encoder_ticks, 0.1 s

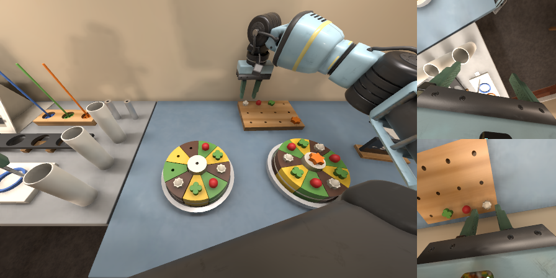R joints 127 37 -86 66 -90 97 -137, 643 -307 67, 1 0 -100, 25 97 0, 38. L joints 151 67 -85 122 117 -109 97, 380 308 194, -1 0 -100, -58 81 0, 110. Torso joints 321. Base. Head -16 50. Camera 215 -21 377, 62 -18 -77, -28 -96 0
3493,2471,1068,2800,1028,3150,495,38,3762,2807,1078,3441,3381,809,3146,110,321,0,0,2048,1865,2616

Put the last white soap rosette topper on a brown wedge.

3490,2470,1068,2801,1027,3148,496,38,3761,2807,1078,3441,3381,809,3146,110,321,0,0,2048,1865,2616
